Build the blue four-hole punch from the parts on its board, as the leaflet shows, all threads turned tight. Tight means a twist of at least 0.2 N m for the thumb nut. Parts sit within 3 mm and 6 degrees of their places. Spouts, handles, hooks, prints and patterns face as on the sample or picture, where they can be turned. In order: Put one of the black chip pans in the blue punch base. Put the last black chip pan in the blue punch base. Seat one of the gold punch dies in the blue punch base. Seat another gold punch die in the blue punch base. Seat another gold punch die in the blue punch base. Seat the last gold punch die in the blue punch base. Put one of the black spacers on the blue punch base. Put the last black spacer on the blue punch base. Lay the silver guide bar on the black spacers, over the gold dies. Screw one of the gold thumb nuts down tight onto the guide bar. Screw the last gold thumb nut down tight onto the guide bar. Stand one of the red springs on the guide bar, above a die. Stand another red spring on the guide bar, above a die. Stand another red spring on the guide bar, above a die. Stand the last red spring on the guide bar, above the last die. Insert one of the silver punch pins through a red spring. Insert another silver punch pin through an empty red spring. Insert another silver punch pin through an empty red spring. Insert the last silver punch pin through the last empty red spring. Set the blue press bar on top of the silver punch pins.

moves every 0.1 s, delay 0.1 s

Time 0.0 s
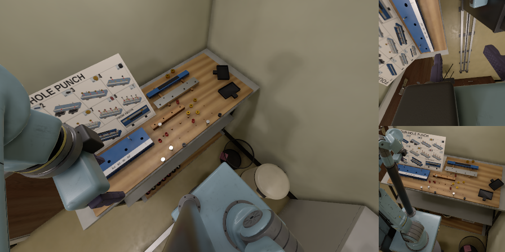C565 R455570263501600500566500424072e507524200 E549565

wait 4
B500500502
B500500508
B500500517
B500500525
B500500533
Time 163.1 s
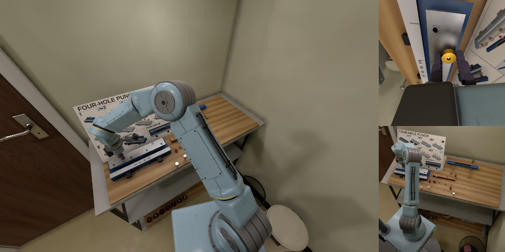C545 R419641338500600500439500580025e488550326 E488545

R494500499500554499500
R494500500500555499500
R494500501500556499500e490500489
R494500502500556499500e490501490
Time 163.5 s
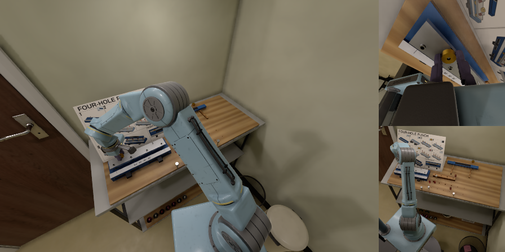C545 R416641338500600500518500598025e484549320 E488545

R494500504500556499500e489500488
R495500505500555499500e489500487
R496500506500555500500
R498500506500555500500
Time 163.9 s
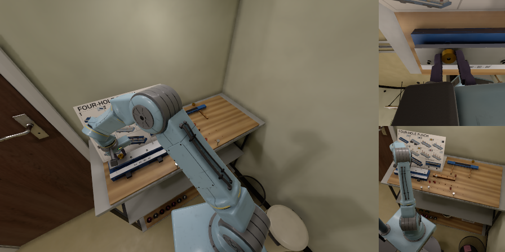C545 R414641339500600500585500552025e479549314 E488545

R499500507500556499500
R500500507500556499500
R501500507500555499500
R503500507500556499500
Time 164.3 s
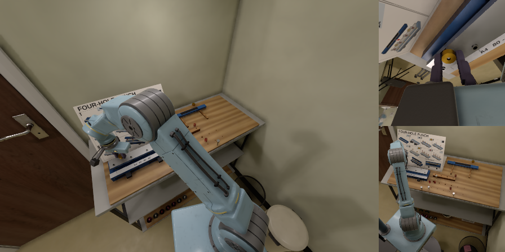C545 R414641341500600500598500481025e476549310 E488545

R504500506500555499500
R505500505500555499500
R506500504500556499500
R506500503500555499500
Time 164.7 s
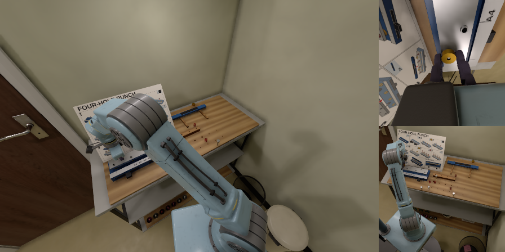C545 R415641343499600500550500414025e472549304 E488545

R506500501500555499500
R506500500500555499500
R504500500500537499500
R502500500500515499500
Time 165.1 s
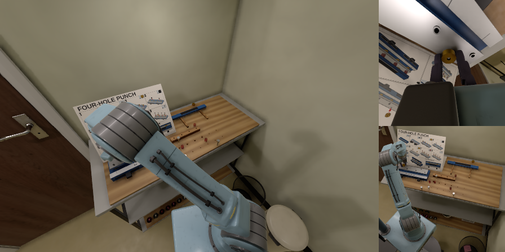C545 R417641344500600500473500404025e469550297 E488545

hold
hold
R501500502500499500510
R501500503500496500508
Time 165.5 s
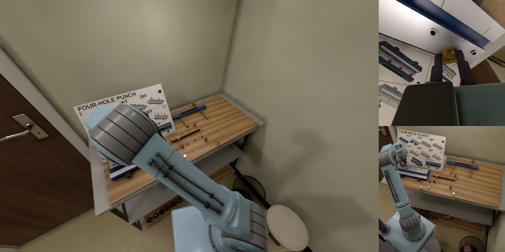C545 R418641344500600500467500405025e468550295 E488545

R498500503500478500500
R495500501500459500500
R494500500499450500500
R493500499499448500500
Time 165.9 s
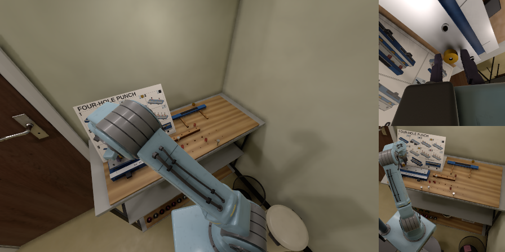C545 R416641345500600500518500402033e470550300 E488545

R493501497500448500500
R494500496500449500500
R495500495500448500500
R497500494500448500500e509500515
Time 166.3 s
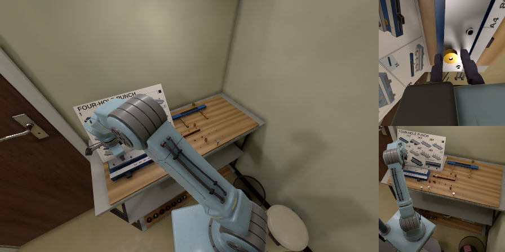C545 R413641343500600500583500444033e473550306 E488545

R498500493500449500500e509499514
R499500494500449500500
R500500493499449500500
R502500493499448500500
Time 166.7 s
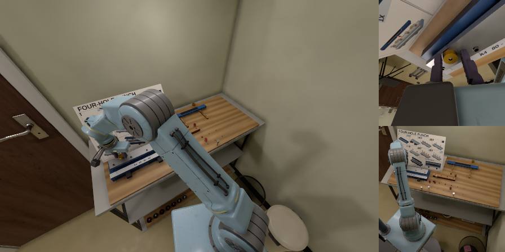C545 R413641341500600500600500509033e475550310 E488545

R503500494500449501500
R504500494500449501500
R505500496500449500500
R505500497500452500500
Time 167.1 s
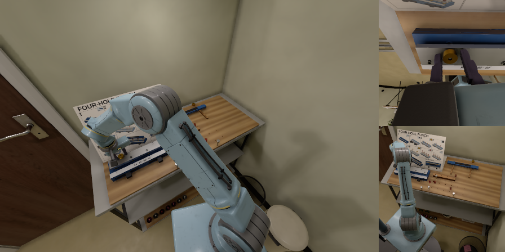C545 R414642338500600500564500577033e480549315 E488545

R504500499500470500500
R502500502500490501467
hold
hold
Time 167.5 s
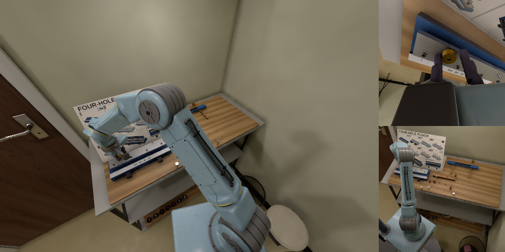C545 R416642338500600500532500595028e482549319 E488545

hold
hold
hold
R500500502500504499500
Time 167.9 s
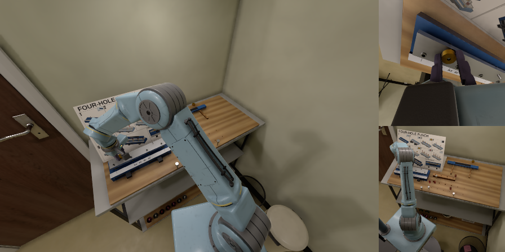C545 R416642338500600500532500595025e482549319 E488545

R498500502500522499500
R497500504500542499500
R496500505500551499500
R497500505500552499500
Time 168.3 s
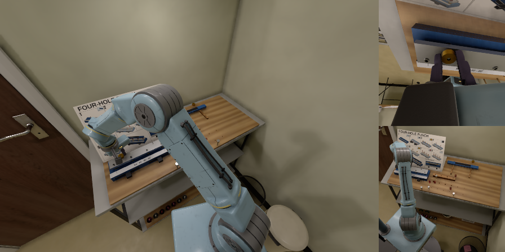C545 R414641339500600500575500567025e479549315 E488545

R498500506500552499500
R499500506501551499500
R500500505501545499500
R501500505500538499500
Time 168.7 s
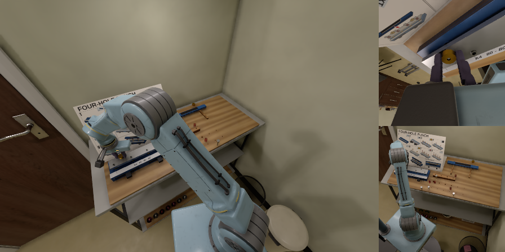C545 R414641341500600500600500500025e476549310 E488545

R501500504500530499500
R501500503500523499500
R501500501500513500500
hold
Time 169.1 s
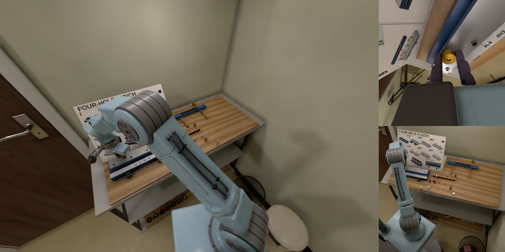C545 R414641342500600500595500467024e474550308 E488545

R500500500500501500500
hold
R500500500500502500500
R501500501500512500500
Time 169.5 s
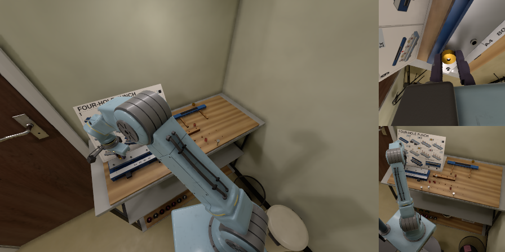C545 R414641342500600500594500466024e474549308 E488545

R501500502500522500500
R501500501500516500500
hold
R500500500500503500500
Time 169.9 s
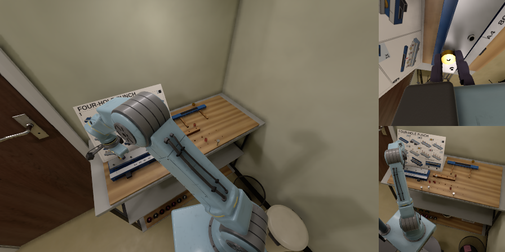C545 R414641343500600500585500447023e473549306 E488545

hold
hold
R499500500500501500510
Re501501503
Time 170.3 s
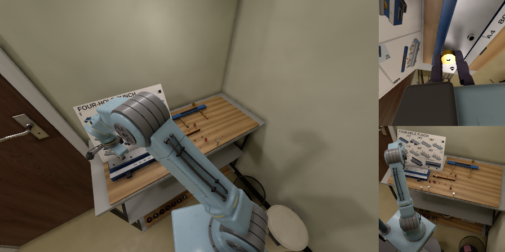C545 R414641343500600500584500446023e473549306 E488545

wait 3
R500500500
hold
hold
R499499501
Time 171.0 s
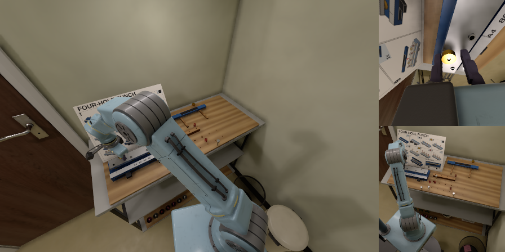C545 R414641343500600500584500446033e474549307 E488545

R499497501
R499492501
R501484501
R507473504501499500500
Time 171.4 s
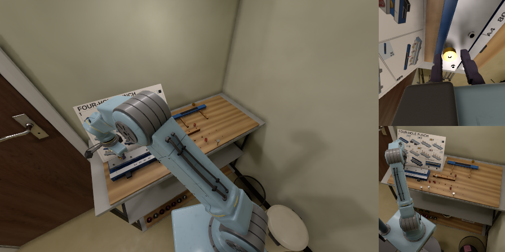C545 R414639343500600500584500446033e474549307 E488545

R514466509501497500500
R527475518502494501500
R539490525503492501500
R544500528504491501500
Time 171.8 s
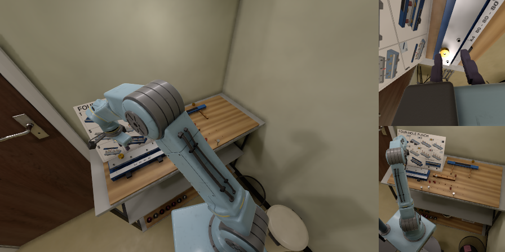C545 R423628349499600502587502451033e482542306 E488545

R544504528504491501500
R544505528504491501500
R545505528504491501500
R544505528504491500500
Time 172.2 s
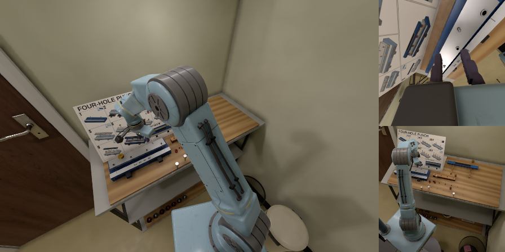C545 R442629361496600508593507464033e493537309 E488545

R544505529504491500500
R544505529504491500500
R543505530504491501500
R540505532504491500500
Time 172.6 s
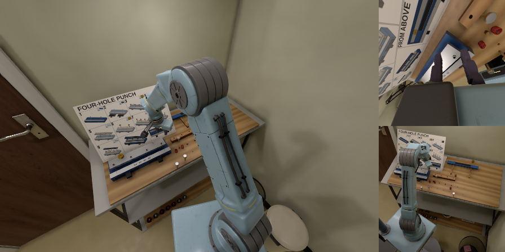C545 R462632373494599513597509478033e503534314 E488545

R540505535504491500500
R536505538505490500500
R534506541505490500500
R530506543505491500500
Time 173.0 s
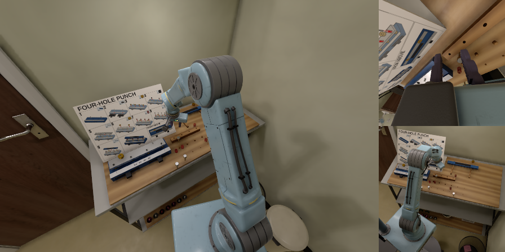C545 R478634389492598519599510493033e513535322 E488545

R526506546505491500500
R522505548505491499500
R519505550505491499500
R516505550505492500500
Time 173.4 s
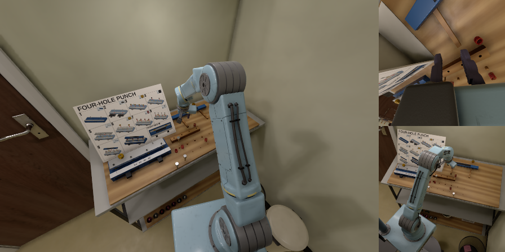C545 R490636412489596525599508510033e522544337 E488545

R514506551505492500500
R513506551505492499500
R513505552505491499500
R513505552505492499500
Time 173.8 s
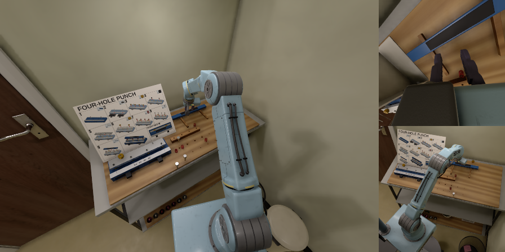C545 R496638432487595529597507522033e525553346 E488545

R513505551505492499500
R510504545505493499500
R510504541505494499500
R508506536504494499500
